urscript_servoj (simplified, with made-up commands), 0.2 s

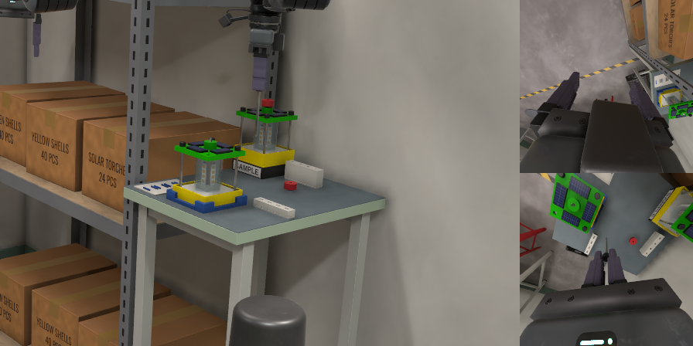R joints -36 -4 6 126 -16 -89 119, 225 -250 1043, 0 0 -100, 94 -35 0, 12. L joints -3 -9 18 107 -34 -103 15, 392 279 1072, 0 0 -100, 0 -100 0, 94. Torso joints 736. Base. Camera -1610 219 1339, 94 -25 -25, -24 -97 8
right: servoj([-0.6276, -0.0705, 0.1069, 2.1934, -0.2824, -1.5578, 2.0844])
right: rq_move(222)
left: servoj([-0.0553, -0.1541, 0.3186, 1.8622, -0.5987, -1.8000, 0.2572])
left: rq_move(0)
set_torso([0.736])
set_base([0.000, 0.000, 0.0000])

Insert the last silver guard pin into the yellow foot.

right: servoj([-0.6801, -0.0181, 0.0308, 2.2285, -0.4063, -1.5498, 1.8993])
right: rq_move(255)
